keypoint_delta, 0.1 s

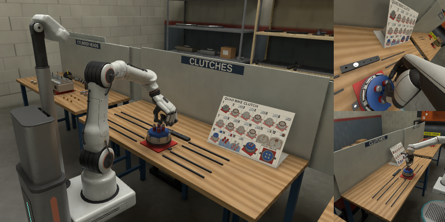R -9 634 1400, -17 99 2, 96 17 -24, 7, tips 24 46 155, 25 87 156, 9 62 105, -14 57 94, -30 56 85. Base. Camera 755, 1 36 93, 100 -2 0

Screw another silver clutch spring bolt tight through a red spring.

R488499504531505482520499502t500505500i501495500m500501500r499500500l501500500 B500500500
